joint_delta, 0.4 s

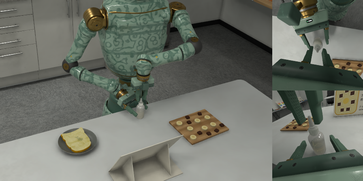R joints -5 29 -39 113 142 22 42, 409 -81 44, 82 48 -31, 51 -86 1, 80. L joints 87 -1 -97 87 109 -98 122, 405 -81 126, 0 -1 -100, -5 100 -1, 30. Torso joints 313. Base. Camera 1805 -694 1176, -77 32 -55, 35 94 6

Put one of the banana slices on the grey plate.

R340569578620458466538500 L576567517609578472543500 B500500500
